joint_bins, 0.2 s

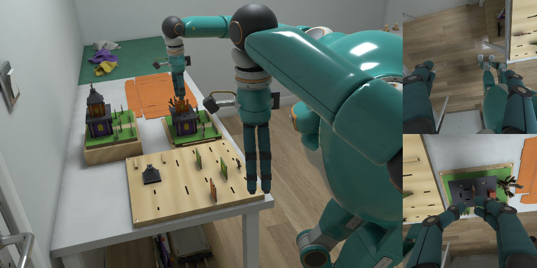R joints 87 78 -50 96 -87 102 -62, 512 -335 150, -1 -2 -100, 19 -98 2, 14, tips 0 -16 146, 12 14 147, -12 15 147. L joints 92 101 -34 126 -57 107 -32, 329 308 272, 0 0 -100, 0 -100 0, 126, tips 0 75 145, 12 -74 147, -12 -74 147. Torso joints 425. Base. Camera 392 857 631, 4 -88 -48, -100 -1 -7

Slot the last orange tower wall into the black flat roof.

134 120 128 138 131 133 170 28 128 128 128 128 128 128 128 128 128 128 128 128 128 128 128 128 255 128 128 128 128 128 128 128 128 128 128 128 128 128
